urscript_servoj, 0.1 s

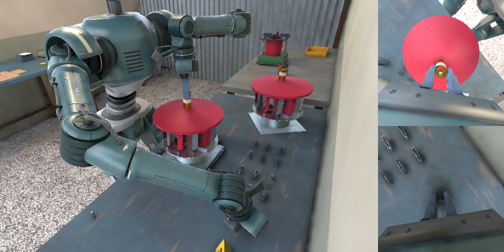R joints 74 36 -100 62 -70 49 -55, 586 -209 17, 15 40 -90, 94 -35 0, 16. L joints 95 15 -81 122 -80 96 -42, 281 0 259, 0 0 -100, -50 86 0, 27. Torso joints 406. Base. Camera 663 -596 561, -46 72 -52, 86 51 -6
servoj([1.2917, 0.6366, -1.7514, 1.0750, -1.2234, 0.8635, -0.9566]) # right
rq_move(217) # right
servoj([1.6593, 0.2575, -1.4132, 2.1250, -1.4037, 1.6812, -0.7319]) # left
rq_move(193) # left
set_torso([0.406])
set_base([0.000, 0.000, 0.0000])

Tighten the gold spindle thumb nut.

servoj([1.2919, 0.6375, -1.7523, 1.0773, -1.2249, 0.8619, -0.9549]) # right
rq_move(255) # right
servoj([1.6281, 0.2527, -1.3860, 2.1336, -1.4191, 1.7113, -1.2160]) # left
rq_move(201) # left
set_base([0.000, 0.000, 0.0001])
